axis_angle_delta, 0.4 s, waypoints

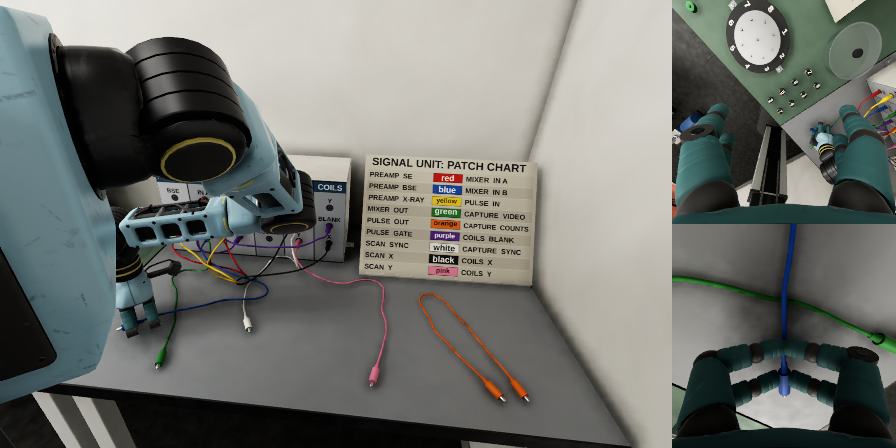R 362 -125 3, 0 -3 -100, -100 -5 0, 0, tips 19 -5 108, 19 6 108, -19 11 107, -19 -11 108. L 547 107 361, 0 0 -100, 29 -96 0, 112, tips 19 66 131, 19 -66 131, -19 -66 131, -19 66 131. Base. Camera -256 -198 520, 76 -44 -48, -49 -87 3

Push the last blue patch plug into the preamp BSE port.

right position: 0.0 0.0 3.3; rotation: -0.01 0.03 -1.00 3.5; gripper: 0.0; thumb: 0.0 1.1 -0.9; index: 0.0 -1.6 -1.4; middle: 0.0 -1.6 -1.3; ring: 0.0 1.6 -1.3
left position: 0.0 0.0 0.0
base: 0.0 0.0 0.0
